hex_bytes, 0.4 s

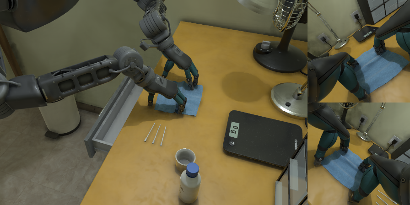R 38 646 634, 3 100 8, 99 -2 -11, 84, tips 15 -3 124, 21 96 125, 5 95 125, -12 96 122. L 86 647 744, -1 100 -8, -92 2 38, 96, tips 15 9 124, 21 -102 125, 4 -102 125, -13 -103 122. Base. Camera 1561, 0 71 70, 100 0 0

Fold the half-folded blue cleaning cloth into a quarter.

8038796A180080080021E8008008008008008007F281D7FF80080080081478D69F8008008000238008008008008008007FF7EC7FE800800800800800800
